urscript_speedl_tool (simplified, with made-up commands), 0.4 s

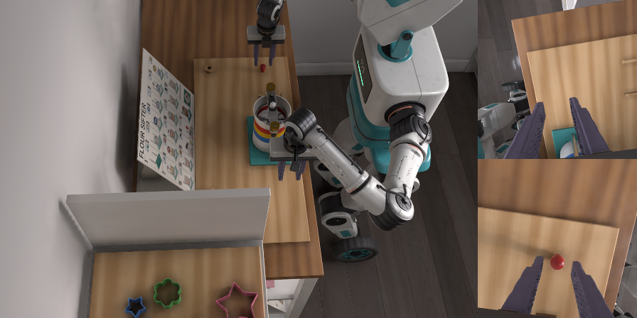R 125 1504 1294, 0 100 0, 100 0 5, 43. L 172 1299 706, 1 100 0, -100 1 -4, 38. Base. Camera 1569, 2 86 50, 100 -2 0

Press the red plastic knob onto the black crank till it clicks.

right: speedl(in_tool([-0.002, 0.000, 0.057, 0.00, 0.00, 0.00]), a=5)
right: rq_move(249)
left: speedl(in_tool([0.000, 0.000, 0.000, 0.00, 0.00, 0.00]), a=5)
left: rq_move(179)
set_base([0.000, 0.000, 0.000])
